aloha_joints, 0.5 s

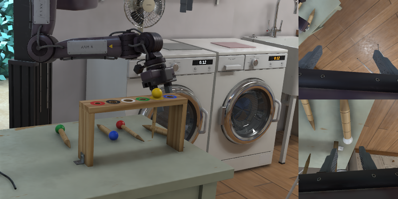R joints 0 11 -9 103 26 -80 13, 518 -289 876, 37 -20 -91, 48 88 0, 45. L joints 120 -1 -108 71 -84 34 159, 512 -37 1170, 0 0 -100, 0 100 0, 110. Torso joints 813. Camera 793 -1623 1267, -23 94 -26, 96 26 6
[2.092, -0.018, -1.878, 1.231, -1.462, 0.591, 2.772, 1.00, -0.006, 0.194, -0.155, 1.791, 0.452, -1.396, 0.230, 0.41, 0.813]

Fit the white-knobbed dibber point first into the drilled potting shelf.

[2.093, -0.018, -1.878, 1.230, -1.463, 0.592, 2.770, 1.00, 0.007, 0.177, -0.142, 1.770, 0.467, -1.399, 0.196, 0.41, 0.812]
